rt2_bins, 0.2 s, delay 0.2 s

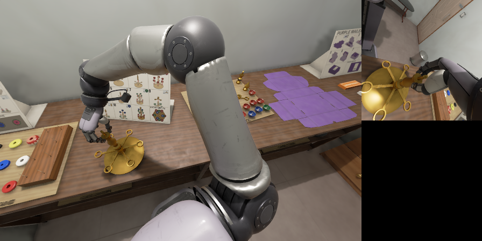R 425 82 188, 0 0 -100, -57 82 0, 22, tips 12 21 104, 20 56 106, 5 55 105, -8 36 47. Base. Head -31 54. Camera 114 -38 556, 50 -30 -81, -51 -86 0

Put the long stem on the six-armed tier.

0 128 128 129 128 128 53 188 128 128 128 128 127 128 128 128 128 128 128 128 128 128 128 128 128
